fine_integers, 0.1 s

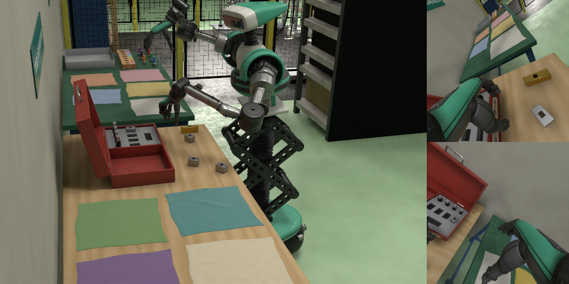R 480 -50 375, 0 0 -100, 100 0 0, 96, tips 15 -12 123, 21 106 124, 4 106 125, -13 107 122, -28 104 102. L 451 175 103, 1 0 -100, -38 93 -1, 60, tips 15 -9 125, 24 -85 126, 6 -84 125, -10 -41 66, -22 -39 59. Base. Camera 697 2283 951, -19 -89 -41, -98 19 2
48044,-5032,37495,-22199,-22200,12,9600,1493,-1202,12307,2112,10563,12425,394,10631,12533,-1255,10667,12163,-2815,10435,10224,45143,17534,10289,-5981,30721,-49,6003,1478,-936,12466,2404,-8454,12583,629,-8425,12527,-1000,-4061,6576,-2157,-3946,5942,0,0,0

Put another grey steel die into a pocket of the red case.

48007,-5010,37522,-22213,-22213,5,9600,1492,-1200,12307,2113,10562,12425,393,10631,12533,-1256,10666,12164,-2816,10434,10224,39851,18602,9876,-7518,30475,-148,6051,1481,-912,12465,2410,-8473,12584,624,-8469,12520,-1002,-4065,6592,-2100,-3959,5852,-3,2,0
